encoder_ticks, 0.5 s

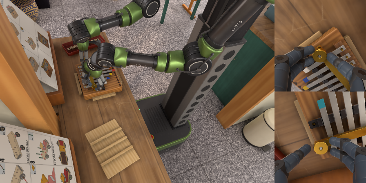R joints -13 16 72 -37 -105 -68, 535 -181 85, 0 0 -100, 23 97 0, 35, tips 0 -26 146, 12 25 146, -12 25 146. L joints -23 8 83 14 -54 157, 534 6 85, -1 1 -100, 75 -66 -1, 22, tips 0 20 146, 12 -19 147, -12 -18 147. Torso joints 814. Base. Camera 618 556 808, -30 -51 -81, -92 36 12
1900,2231,2871,1632,852,1270,35,0,-26,146,12,25,146,-12,25,146,1787,2143,2991,2211,1432,3831,22,0,20,146,12,-19,147,-12,-18,147,814,0,0,2048

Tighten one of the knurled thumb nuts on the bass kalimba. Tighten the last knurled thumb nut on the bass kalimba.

1900,2230,2872,1632,852,1270,34,0,-26,146,12,25,146,-12,25,146,1771,2136,3000,2132,1456,3958,3,0,1,137,12,-4,141,-12,-2,141,814,0,0,2048
